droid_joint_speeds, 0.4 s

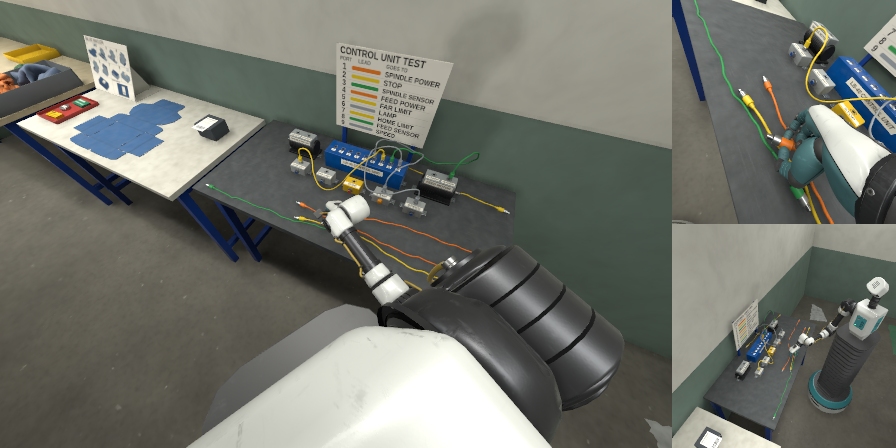R joints 3 11 95 9 -60 23, 476 -287 32, 5 20 -98, 95 -30 -1, 1, tips 17 36 105, 18 59 108, 6 45 62, -10 43 56, -22 41 51. Torso joints 438. Base. Head -33 55. Camera 51 -43 730, 48 -31 -82, -54 -84 0

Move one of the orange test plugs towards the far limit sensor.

[0.32, -0.13, -0.45, -0.58, 0.04, 0.74, 1.00, 0.000, 0.000, 0.000, 0.000, 0.000, 0.000, 0.000, 0.000, 0.000, 0.000, 0.000, 0.000, 0.000, 0.000, 0.000, 0.000, 0.000, 0.000, 0.000, 0.00, 0.00]
